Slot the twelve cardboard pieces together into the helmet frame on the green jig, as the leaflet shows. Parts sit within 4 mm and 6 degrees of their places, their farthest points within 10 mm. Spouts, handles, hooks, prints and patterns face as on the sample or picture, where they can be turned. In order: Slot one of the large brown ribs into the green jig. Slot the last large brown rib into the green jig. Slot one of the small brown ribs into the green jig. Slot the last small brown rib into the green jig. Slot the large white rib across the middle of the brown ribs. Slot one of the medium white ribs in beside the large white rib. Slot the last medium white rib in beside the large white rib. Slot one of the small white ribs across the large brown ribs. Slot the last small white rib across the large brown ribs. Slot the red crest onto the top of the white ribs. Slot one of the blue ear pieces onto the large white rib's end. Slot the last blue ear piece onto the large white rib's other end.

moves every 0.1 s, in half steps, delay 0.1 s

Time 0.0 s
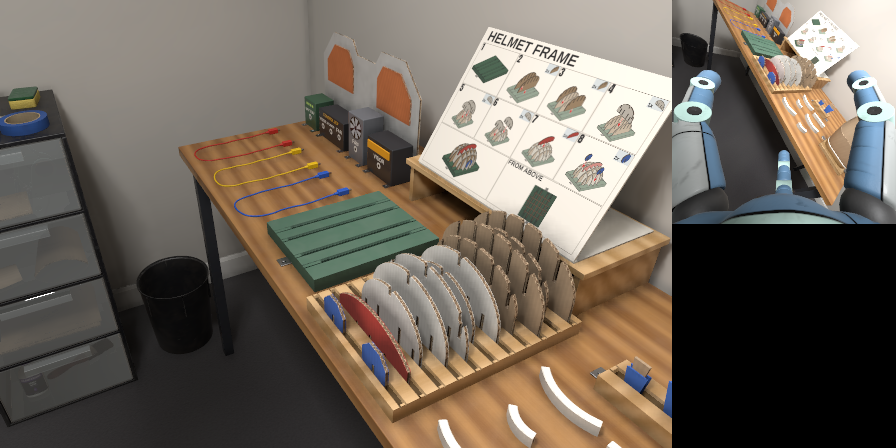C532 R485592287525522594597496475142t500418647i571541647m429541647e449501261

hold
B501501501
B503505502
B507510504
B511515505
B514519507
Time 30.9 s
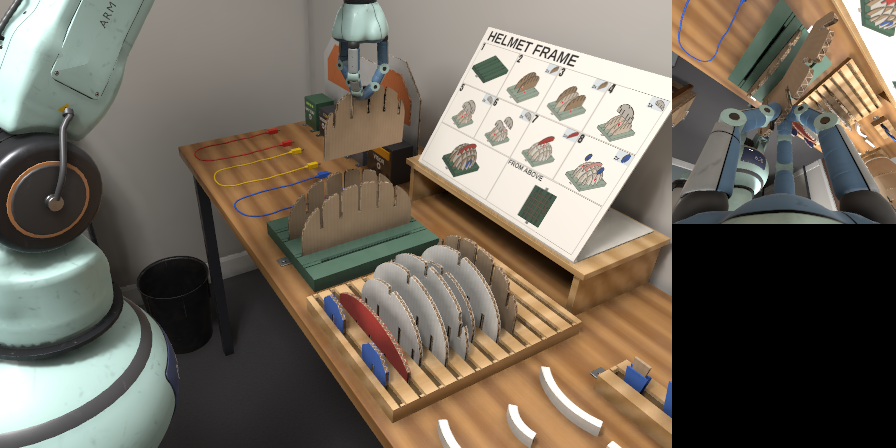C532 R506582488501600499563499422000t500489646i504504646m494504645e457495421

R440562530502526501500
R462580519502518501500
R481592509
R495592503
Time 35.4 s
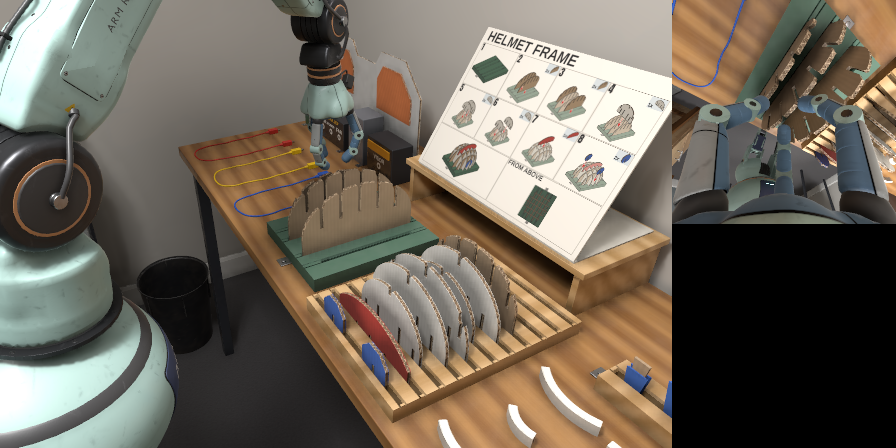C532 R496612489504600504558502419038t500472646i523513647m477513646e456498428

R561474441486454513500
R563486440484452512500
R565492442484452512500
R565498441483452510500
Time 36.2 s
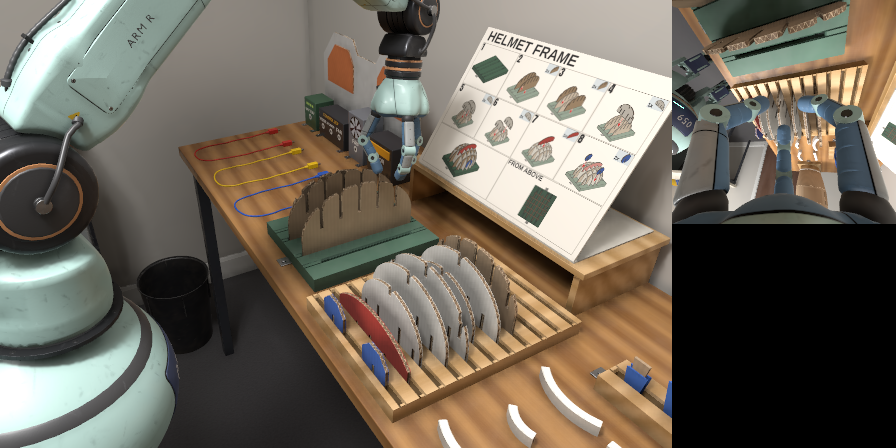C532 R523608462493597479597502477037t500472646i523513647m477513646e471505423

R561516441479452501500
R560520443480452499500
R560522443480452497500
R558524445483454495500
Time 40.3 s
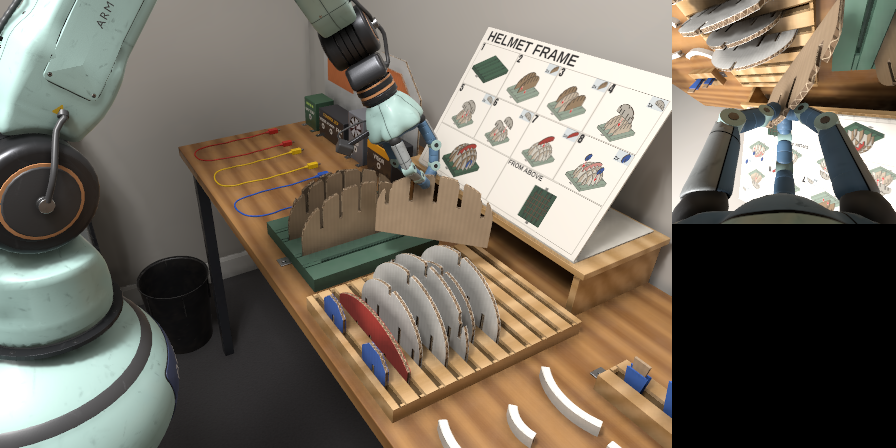C532 R531608455549587490520500598000t500488646i505504646m495504645e459493416

R430526531501440502500
R433526528499444502500
R442522524499452502500
R456518517501464502500
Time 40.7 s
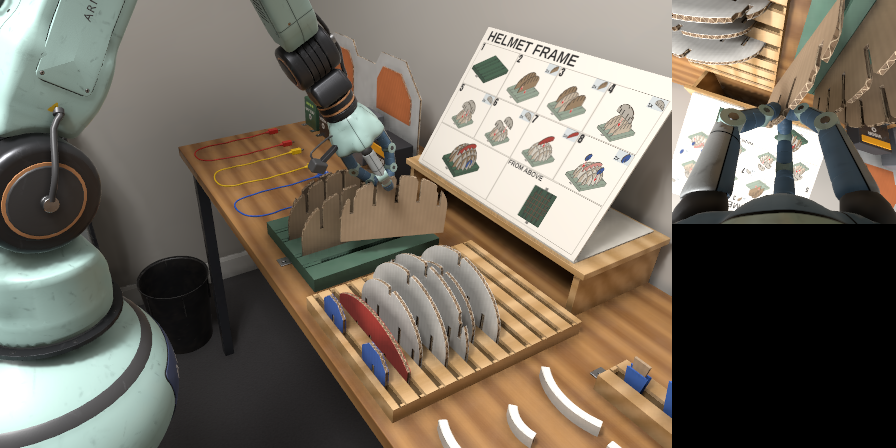C532 R514614463547587514471500596000t500488646i505504646m495504645e454489414

R468516512502472501500
R477512508500480500500
R486506505
hold
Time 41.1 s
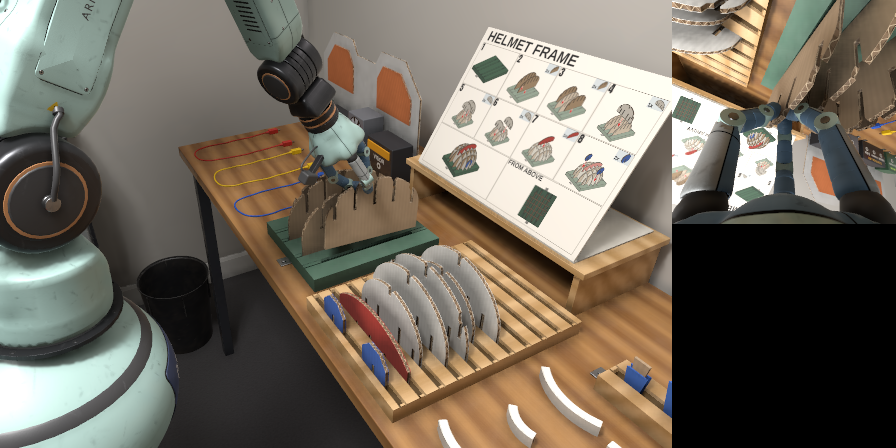C532 R508617465543587523454500589000t500488646i505504646m495504645e453489414

hold
hold
R502506501499498504500
R502512501496498507500
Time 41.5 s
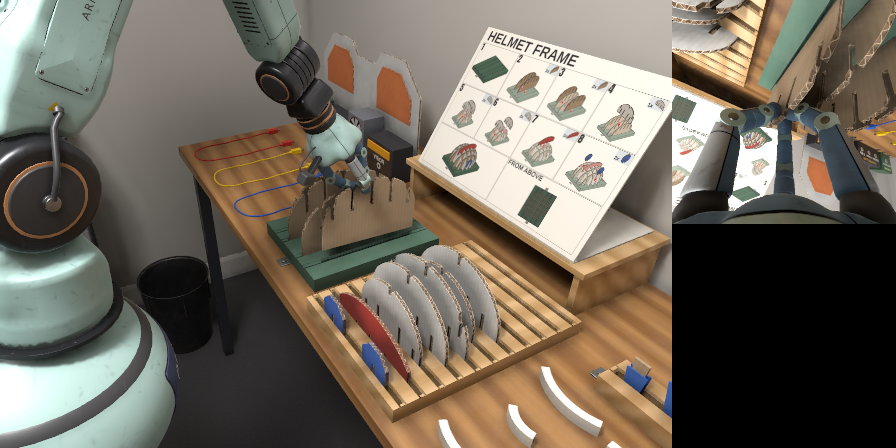C532 R507617466542588523453500588000t500488646i505504646m495504645e453489414

R504516501496500507500
R505518503496500507500
R507520504
R506524502499500504500
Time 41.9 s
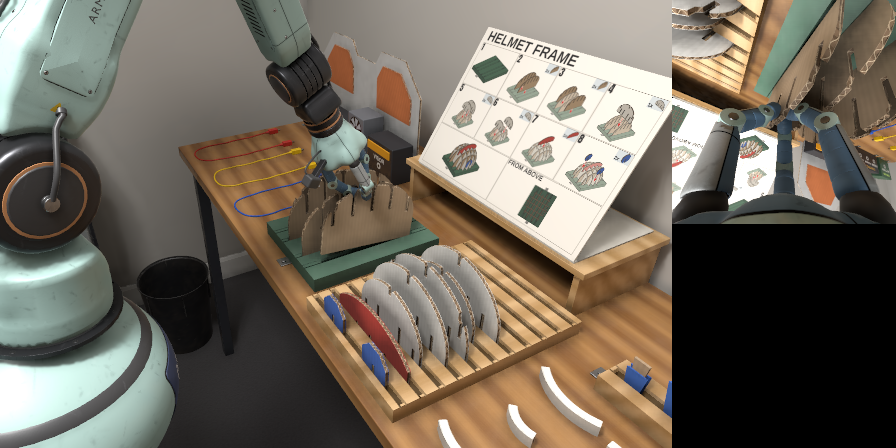C532 R508621466538590521452500588000t500488646i505504646m495504645e456491416

R507518504
R509510504501500498500
R504506501502500494500
R500506500503500495500t500525484
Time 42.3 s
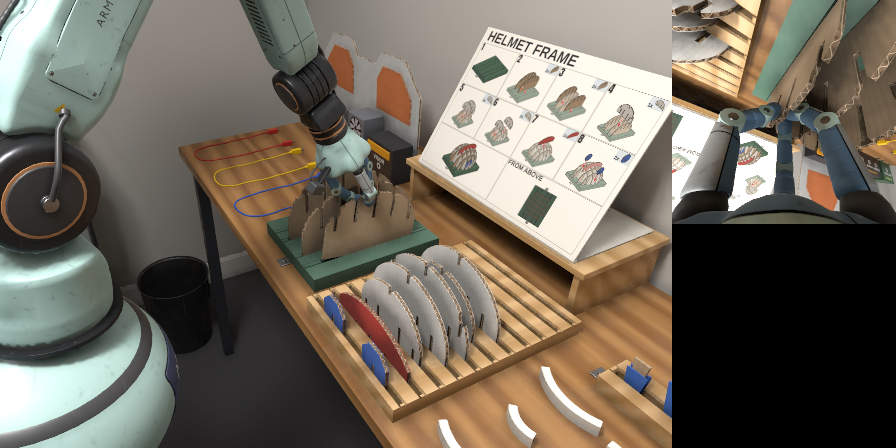C532 R509624467538590521452500588000t500488645i505504646m495504645e458493418

hold
hold
hold
R500508500502500494500
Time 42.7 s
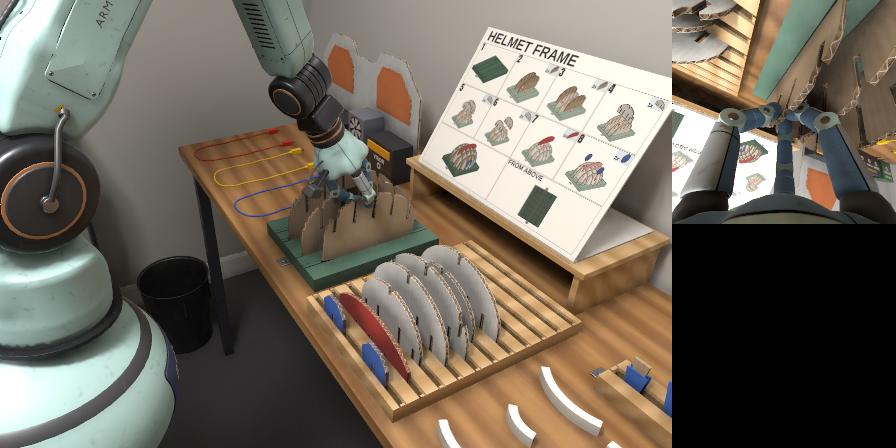C532 R509624467539590522453499588000t500488645i505504646m495504645e458493418

R498512501503500490500
R498512501503500490500
R496514501504500491500
R494516498506500491500
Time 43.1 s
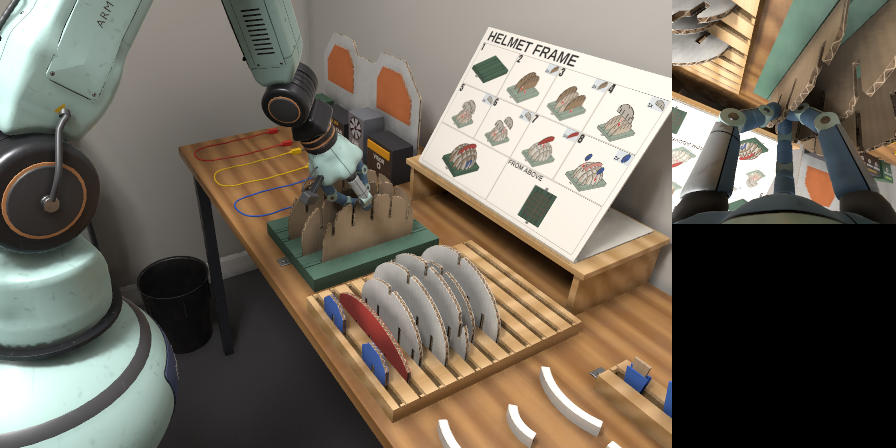C532 R507626466545586523453501588000t500488645i505504646m495504645e458494420

R494516500506500491500
R498512501
hold
R503504503
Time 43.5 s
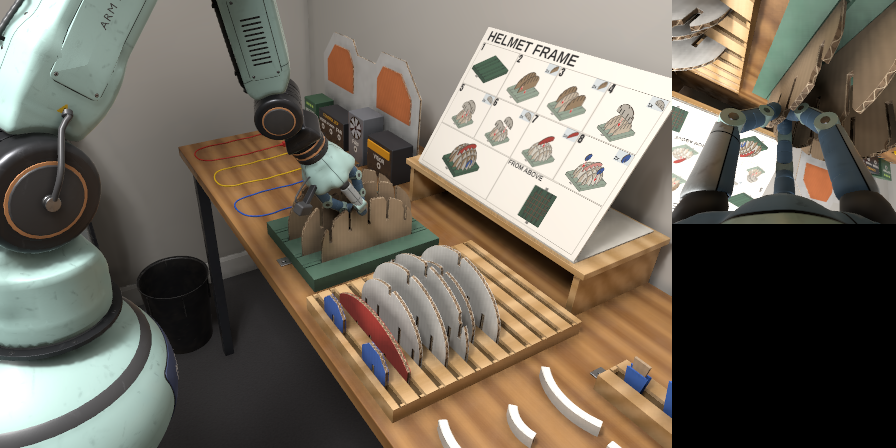C532 R506628465548584525453500588000t500488645i505504646m495504645e458495421

hold
Rt500520489i477486481m522486482
R503504505t500507497i491495495m508495495
R502504507t500499500i501500500m499500500
Rt500497500i503501500m498501500
Rt500495500i504502500m496502500
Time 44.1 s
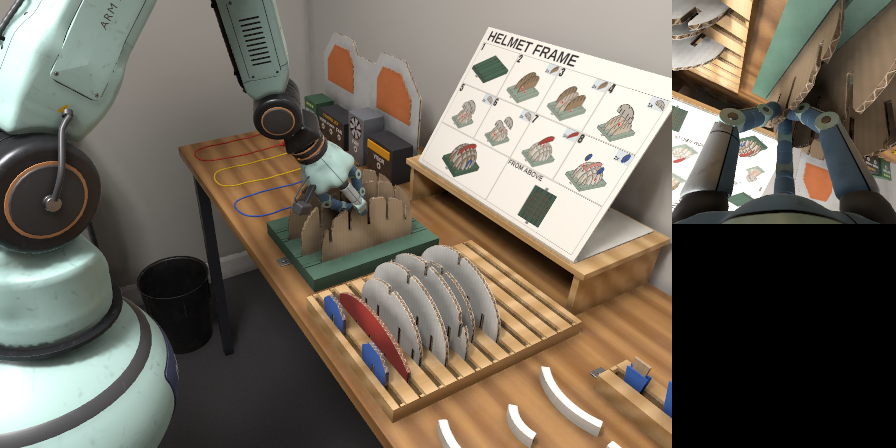C532 R506628466548584525453500588004t500487646i506505646m494505646e458495422

Rt500484500i516508500m485508501
Rt500482500i518510500m485508501
Rt500489500i520511500
R498500501501500498500t500499500i515510499m493503500
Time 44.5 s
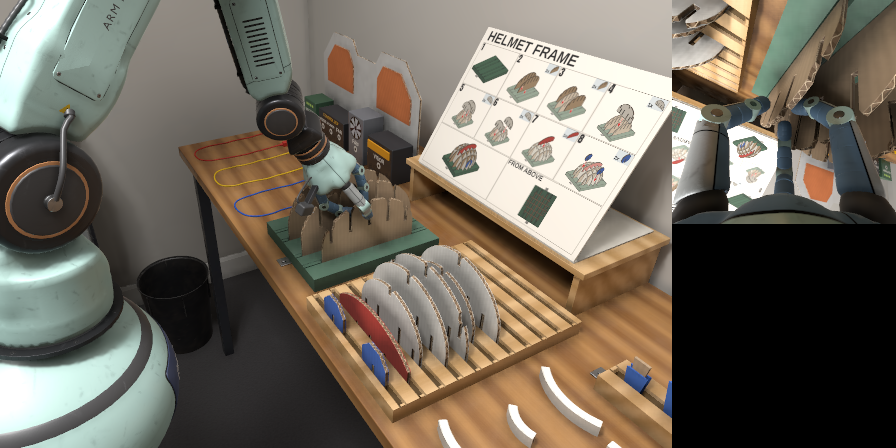C532 R507628466548584525453500588032t500471646i519509646m481512646e459496422

R498496501i511510500m497501500
R498488501
R497478503i505508501
R498468501500504500500t500501500i501507501
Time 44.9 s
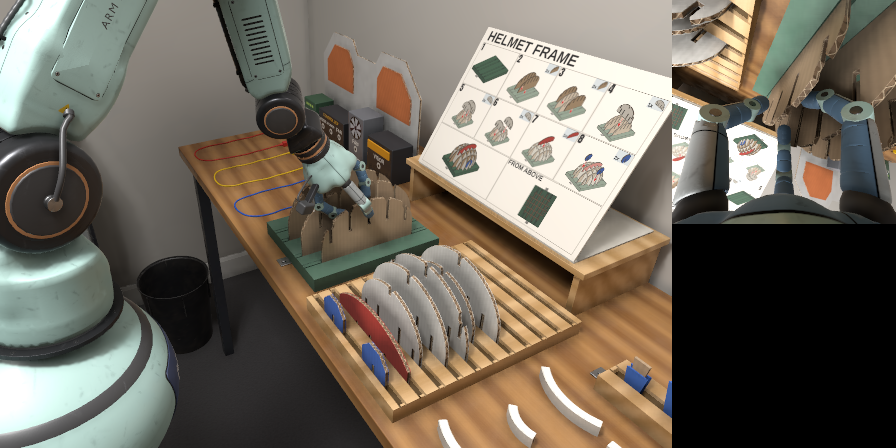C532 R507627466548584526452501588042t500472646i531513645m477513646e458495421

R504466493499512504500i498506502
R511468482496522507500i496506502
R519476468495532511500i495503501
R523482459495540513500i494496500
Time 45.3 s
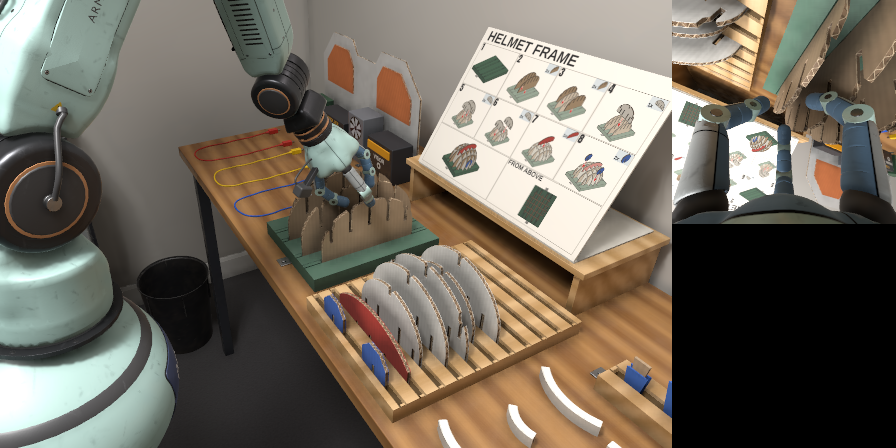C532 R508620463548586520462500592043t500473646i530520647m477513646e455491417

R527486451495550517500i495494499
R531488446497556520500
R534492441498558522500i498497500
R537494439500560523500
